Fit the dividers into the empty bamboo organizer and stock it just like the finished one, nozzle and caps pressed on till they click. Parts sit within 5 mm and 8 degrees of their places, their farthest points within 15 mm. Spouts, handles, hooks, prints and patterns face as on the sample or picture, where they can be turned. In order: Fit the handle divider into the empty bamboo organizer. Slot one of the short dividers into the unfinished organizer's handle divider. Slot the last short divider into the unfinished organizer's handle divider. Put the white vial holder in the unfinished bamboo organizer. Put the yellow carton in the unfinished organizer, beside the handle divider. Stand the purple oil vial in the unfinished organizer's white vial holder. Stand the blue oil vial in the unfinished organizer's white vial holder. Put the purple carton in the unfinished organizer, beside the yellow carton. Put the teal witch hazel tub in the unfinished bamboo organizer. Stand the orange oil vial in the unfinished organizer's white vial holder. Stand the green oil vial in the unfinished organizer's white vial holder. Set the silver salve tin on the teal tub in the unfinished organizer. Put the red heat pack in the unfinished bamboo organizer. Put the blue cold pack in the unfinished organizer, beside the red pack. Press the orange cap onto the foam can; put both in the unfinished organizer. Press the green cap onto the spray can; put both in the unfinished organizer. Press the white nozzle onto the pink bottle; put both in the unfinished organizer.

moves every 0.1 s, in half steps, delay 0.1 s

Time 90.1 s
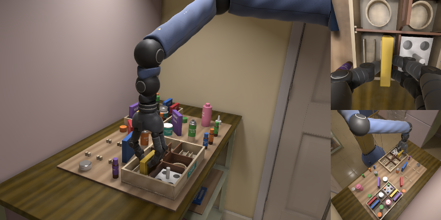C520 R492620446503600499589497455016t500480677i515519678m485519679e553482518

Rt500501500i500499500m500499500
R500496497t500498500i500502500m500502500
R500492497t500497500i500503500m500503500
R501480496t500496500i500504500m500504500
R499464499t500493500i500508500m500508500
R477448502t500493500m500508500
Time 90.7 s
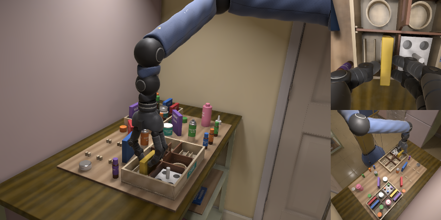C520 R491617446502600499589497455023t500476677i515522678m485522679e553480519

R452442505m500505500
R423460507501500501500
R405488511e465498458
R404512512500500503500e461514454
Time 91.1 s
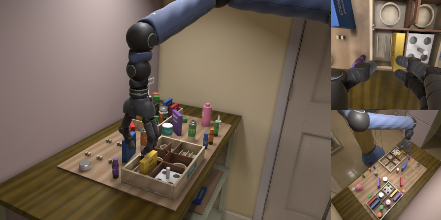C520 R481608447502600499589498455035t500470677i515528679m485528679e551476516

R415524510501500504500
R448532506
R479528504
R497518500
